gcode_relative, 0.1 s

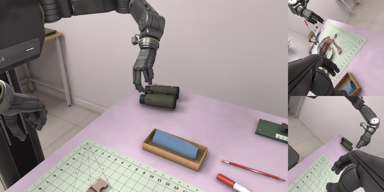R 461 -224 214, 0 0 -100, -6 100 0, 26, tips 13 20 105, 20 58 105, 6 59 105, -8 34 55, -18 32 50. L 550 144 174, 26 0 -97, 0 100 0, 40, tips 12 -13 104, 20 -66 105, 5 -66 105, -9 -33 55, -18 -33 50. Base. Camera 891 -463 560, -42 74 -52, 87 50 0

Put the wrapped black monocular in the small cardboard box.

M2
